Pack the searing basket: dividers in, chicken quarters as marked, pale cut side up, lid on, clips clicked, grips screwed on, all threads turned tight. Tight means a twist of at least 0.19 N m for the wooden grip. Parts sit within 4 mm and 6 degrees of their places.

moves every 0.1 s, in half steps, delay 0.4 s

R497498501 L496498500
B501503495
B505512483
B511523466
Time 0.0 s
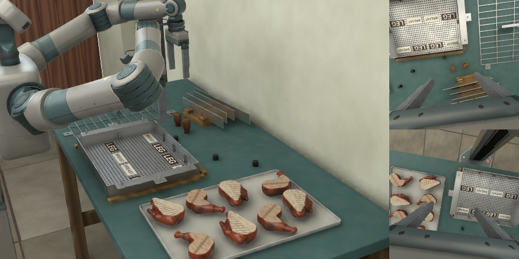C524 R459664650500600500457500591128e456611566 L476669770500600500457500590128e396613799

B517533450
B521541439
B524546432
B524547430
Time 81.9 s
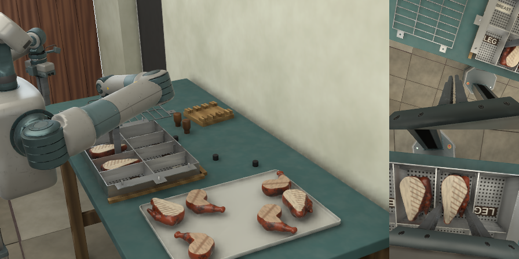C524 R413728714500600500464500593067e462641646 L343688751500600500577500437007e267658749

hold
hold
R500498496500500500511
hold
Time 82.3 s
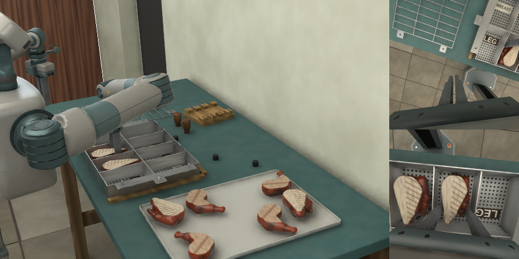C524 R413731714500600500464500593067e462643647 L343688751500600500577500437007e267658749

hold
hold
R501488498
R499470497
R499442497
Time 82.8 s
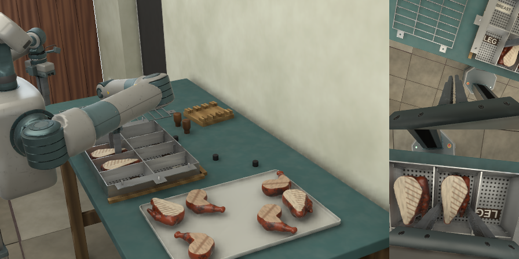C524 R413731714500600500464500593078e462643647 L343688751500600500577500437007e267658749

R499414497
R510402478500498500500
R529408445500496500500
R548434409500496500500
R562466389500496500500
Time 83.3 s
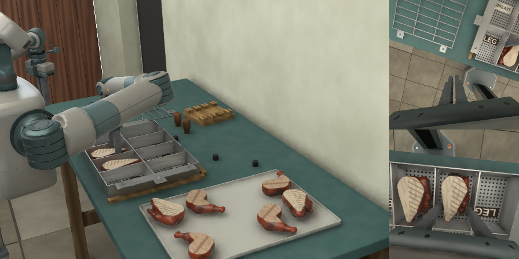C524 R413725714500600500464500593078e462638646 L343688751500600500577500437007e267658749

R561494392500494500500
R550516410
R532526437
R516528463
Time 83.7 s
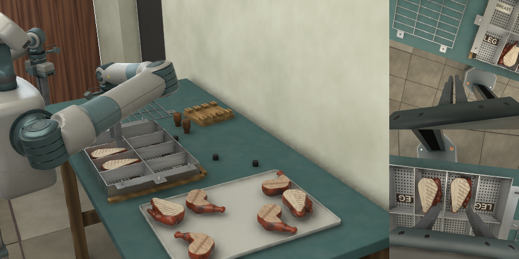C524 R417712707500600500463500593078e468631640 L343688751500600500577500437007e267658749

R506522483
hold
hold
hold
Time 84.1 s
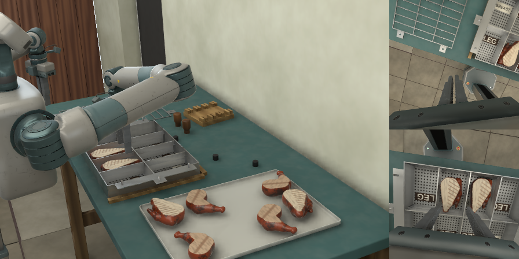C524 R426713691500600501460499592078e481631626 L343688751500600500577500437007e267658748

R500498496
hold
R499500497
R500512496
